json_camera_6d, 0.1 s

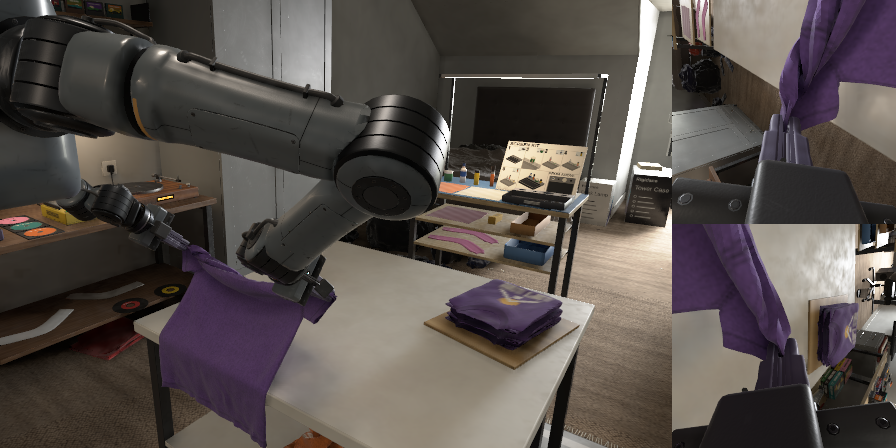R -22 133 914, 45 45 77, 40 -88 28, 4. L -386 50 1174, 45 44 77, -39 88 -27, 3. Base. Camera 577, 1 -96 -29
{"right": {"position": [-0.022, 0.133, 0.914], "rotation": [-0.800, -0.184, 0.570, 0.398, -0.875, 0.276], "gripper": 0.004}, "left": {"position": [-0.386, 0.050, 1.174], "rotation": [0.800, 0.181, -0.572, -0.394, 0.877, -0.274], "gripper": 0.003}, "base": [0.000, 0.000, 0.000]}

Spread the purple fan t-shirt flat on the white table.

{"right": {"position": [-0.022, 0.132, 0.914], "rotation": [-0.801, -0.183, 0.571, 0.396, -0.876, 0.274], "gripper": 0.000}, "left": {"position": [-0.386, 0.050, 1.174], "rotation": [0.800, 0.181, -0.572, -0.393, 0.878, -0.273], "gripper": 0.000}, "base": [0.000, 0.000, 0.000]}
